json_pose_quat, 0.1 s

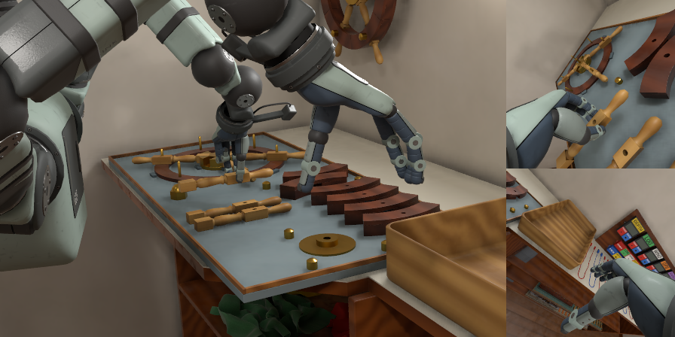R 441 -411 240, 0 1 -100, 100 7 0, 81, tips 13 -10 103, 18 89 104, 3 90 105, -11 90 102. L 388 221 72, -1 -1 -100, 20 -98 0, 13, tips 13 -26 105, 19 -51 106, 5 -51 105, -8 -34 50. Base. Camera 267 -1052 438, 11 96 -27, 99 -14 -7
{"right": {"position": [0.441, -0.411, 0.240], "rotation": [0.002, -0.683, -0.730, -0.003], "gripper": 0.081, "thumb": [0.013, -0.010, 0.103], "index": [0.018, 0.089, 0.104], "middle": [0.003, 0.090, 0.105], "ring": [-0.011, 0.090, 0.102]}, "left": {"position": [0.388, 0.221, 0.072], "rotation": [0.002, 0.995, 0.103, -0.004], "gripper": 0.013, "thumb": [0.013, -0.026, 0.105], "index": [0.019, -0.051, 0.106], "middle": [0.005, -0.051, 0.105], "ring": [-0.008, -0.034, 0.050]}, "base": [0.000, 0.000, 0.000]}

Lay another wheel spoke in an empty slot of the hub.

{"left": {"position": [0.403, 0.240, 0.084], "rotation": [-0.004, 1.000, -0.011, -0.022], "gripper": 0.000, "thumb": [0.014, -0.045, 0.098], "index": [0.018, -0.041, 0.102], "middle": [0.004, -0.042, 0.102], "ring": [-0.008, -0.034, 0.048]}}
